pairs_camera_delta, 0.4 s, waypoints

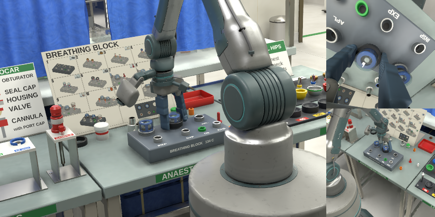R 10 50 1661, 7 94 33, -75 27 -61, 58. Base. Camera 673, -6 -94 -34

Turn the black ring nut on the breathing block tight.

position x=-5 y=-9 z=+24 rotation rx=+3.5 ry=+50.2 rz=+18.1 grip=-5 | base forward=+0 left=+0 turn_left=+0.0
